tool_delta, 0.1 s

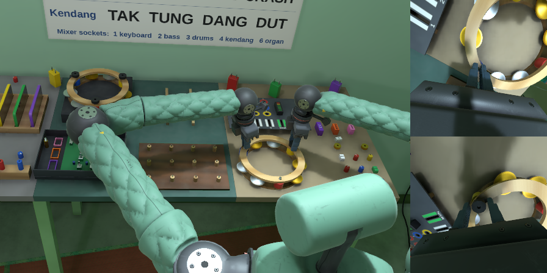R 429 1120 1230, 0 100 0, -1 0 -100, 39. L 255 1117 1204, 19 98 8, 41 0 -91, 6. Base. Camera 1166, 7 67 74, 100 -10 0

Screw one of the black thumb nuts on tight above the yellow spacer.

R500500499500500444500 L500500501500500500501 B500500500
